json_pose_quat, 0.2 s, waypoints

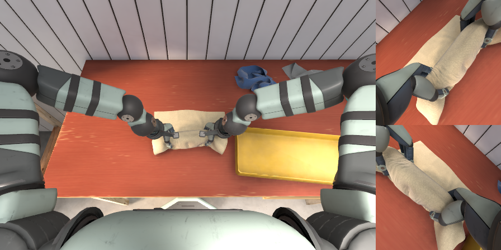R 384 -71 873, -39 21 -90, 92 13 -37, 14, tips 13 30 103, 18 55 104, 4 58 104, -10 54 103. L 380 64 872, -39 -21 -90, -92 14 37, 19, tips 12 -24 105, 18 -58 105, 4 -54 105, -10 -59 102. Base. Head 0 62. Camera 120 0 1513, 47 0 -88, 0 -100 0
{"right": {"position": [0.384, -0.071, 0.873], "rotation": [0.222, -0.657, -0.718, 0.054], "gripper": 0.014, "thumb": [0.013, 0.030, 0.103], "index": [0.018, 0.055, 0.104], "middle": [0.004, 0.058, 0.104], "ring": [-0.010, 0.054, 0.103]}, "left": {"position": [0.380, 0.064, 0.872], "rotation": [0.221, 0.653, -0.723, -0.054], "gripper": 0.019, "thumb": [0.012, -0.024, 0.105], "index": [0.018, -0.058, 0.105], "middle": [0.004, -0.054, 0.105], "ring": [-0.010, -0.059, 0.102]}, "base": [0.000, 0.000, 0.000], "head": [0.001, 1.082]}

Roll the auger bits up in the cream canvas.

{"right": {"position": [0.384, -0.071, 0.877], "rotation": [0.288, -0.647, -0.697, 0.113], "gripper": 0.000, "thumb": [0.014, 0.041, 0.099], "index": [0.018, 0.046, 0.102], "ring": [-0.010, 0.054, 0.102]}, "left": {"position": [0.380, 0.064, 0.876], "rotation": [0.285, 0.646, -0.699, -0.118], "gripper": 0.017, "thumb": [0.013, -0.025, 0.105], "middle": [0.004, -0.052, 0.104], "ring": [-0.011, -0.060, 0.102]}, "head": [0.004, 1.080]}
